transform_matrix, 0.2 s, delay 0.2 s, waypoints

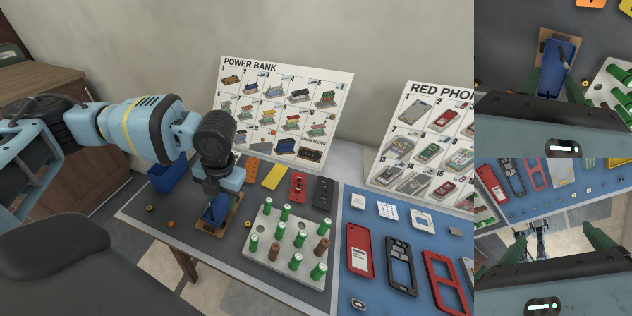R 371 -312 228, 0 0 -100, 0 -100 0, 110. L 437 209 42, 0 1 -100, 7 -100 -1, 48. Base. Head 28 43. Camera 205 39 458, 64 34 -68, 47 -88 0
right matrix: 1.000 -0.002 -0.001 0.371 -0.002 -1.000 0.001 -0.312 -0.001 -0.001 -1.000 0.228; gripper: 0.110
left matrix: 0.997 0.073 -0.004 0.437 0.073 -0.997 0.011 0.209 -0.003 -0.011 -1.000 0.042; gripper: 0.048
base: 0.000 0.000 0.000
head: 0.490 0.752

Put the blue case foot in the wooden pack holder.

left matrix: 0.997 0.074 -0.005 0.435 0.074 -0.997 0.011 0.210 -0.004 -0.011 -1.000 0.034; gripper: 0.040
